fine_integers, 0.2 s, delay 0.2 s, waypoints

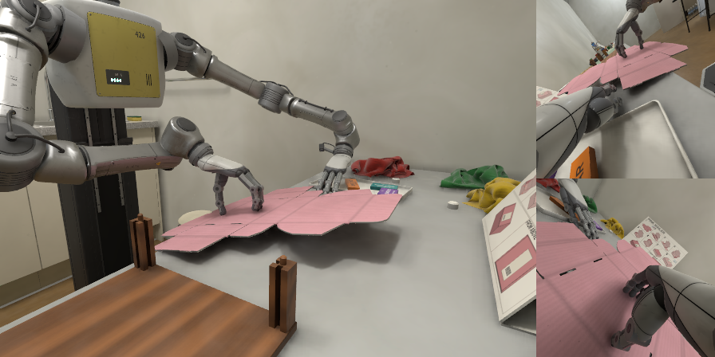R 544 -23 784, 25 0 -97, 93 27 24, 77, tips 11 4 134, 25 97 135, 7 97 135, -11 99 131. L 660 304 740, 2 -15 -99, -11 98 -15, 40, tips 30 -104 101, 29 -155 104, 5 -165 110, -19 -156 105. Base. Camera 980 -608 1037, -50 83 -24, 85 52 1
54421,-2323,78388,17772,23328,2249,7735,1097,394,13372,2516,9749,13528,667,9749,13522,-1123,9852,13131,65953,30426,73975,-1667,31195,-2425,3984,3034,-10422,10144,2882,-15507,10419,454,-16547,10991,-1876,-15631,10502,0,0,0

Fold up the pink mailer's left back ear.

54417,-2442,78046,17777,23349,2256,7734,1062,403,13391,2472,9731,13557,638,9720,13530,-1126,9837,13131,66050,26036,73775,-844,31297,-2491,3867,3007,-10420,10149,2882,-15505,10420,485,-16518,10992,-1949,-15667,10475,-2,11,0
